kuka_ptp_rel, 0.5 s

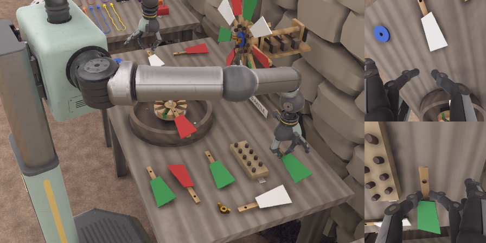R joints 95 37 -123 62 -63 15 126, 646 -391 60, 4 -2 -100, 99 -15 5, 9, tips 0 -13 144, 23 85 142, 0 13 146, -23 85 142. L joints 118 51 -135 95 -70 15 -89, 521 401 141, -6 5 -100, 78 -63 -8, 24, tips 0 22 145, 23 -101 131, 0 -20 146, -23 -102 129. Torso joints 747. Base. Camera -196 -1090 1049, 40 66 -63, 86 -51 1

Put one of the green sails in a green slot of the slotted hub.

R: PTP_REL {A1 2.50, A2 0.97, A3 -0.67, A4 6.12, A5 0.08, A6 -1.10, A7 -2.99}
R: GRIP(0.0)
R: SET_index({index_x 0.0, index_y -3.8, index_z 2.5})
R: SET_ring({ring_x 0.0, ring_y -3.8, ring_z 2.5})
L: PTP_REL {A1 0.20, A2 0.17, A3 0.00, A4 0.20, A5 -0.11, A6 -0.02, A7 0.00}
L: GRIP(23.6)
SET_torso({t1 -0.8})
